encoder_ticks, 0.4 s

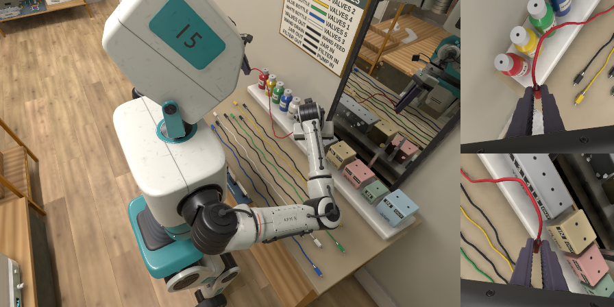R joints 68 14 -61 90 44 -99 10, 577 -45 143, 42 2 -90, 69 -65 31, 13. L joints 76 67 -65 75 83 -78 -43, 581 493 168, 39 -6 -92, -70 -66 -25, 13. Torso joints 334. Base. Camera -33 -473 942, 29 55 -78, 88 -48 -1
2819,2208,1359,3074,2551,919,2160,13,2914,2811,1313,2900,2991,1166,1557,13,334,0,0,2048

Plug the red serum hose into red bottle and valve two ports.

2770,2134,1354,3110,2413,977,2368,0,2861,2870,1368,2881,3105,1281,1579,0,334,0,0,2048
